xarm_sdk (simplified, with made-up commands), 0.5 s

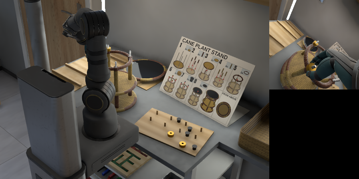R 294 294 245, -2 -1 -100, 100 -10 -2, 21, tips 12 20 104, 18 54 106, 3 53 104. Base. Camera -671 -830 1005, 63 56 -53, 67 -74 1
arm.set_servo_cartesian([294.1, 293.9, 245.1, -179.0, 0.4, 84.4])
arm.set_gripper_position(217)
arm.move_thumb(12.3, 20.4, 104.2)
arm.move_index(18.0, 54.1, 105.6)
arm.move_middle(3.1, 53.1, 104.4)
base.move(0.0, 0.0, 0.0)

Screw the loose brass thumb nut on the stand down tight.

arm.set_servo_cartesian([291.1, 294.5, 243.7, -179.9, 0.4, 14.1])
arm.set_gripper_position(64)
arm.move_thumb(13.5, 31.4, 102.1)
arm.move_index(17.1, 44.1, 102.6)
arm.move_middle(3.5, 49.6, 103.5)
base.move(-0.2, 0.0, 0.0)
